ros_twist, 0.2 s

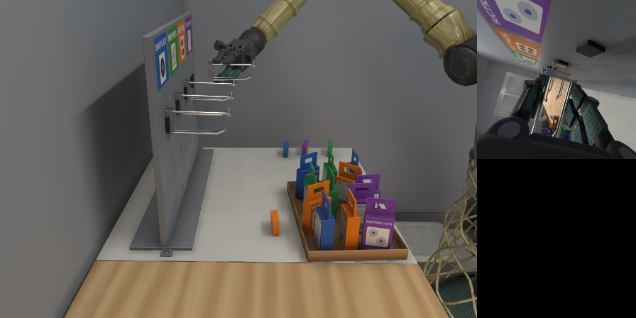R 761 -549 281, 81 55 -19, -13 -16 -98, 45. Camera 1418 489 522, -52 -76 -38, -83 56 -1

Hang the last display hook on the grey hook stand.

twist: {linear: {x: 0.026, y: -0.054, z: 0.009}, angular: {x: 0.00, y: 0.00, z: 0.00}}
gripper: {position: 0.034}
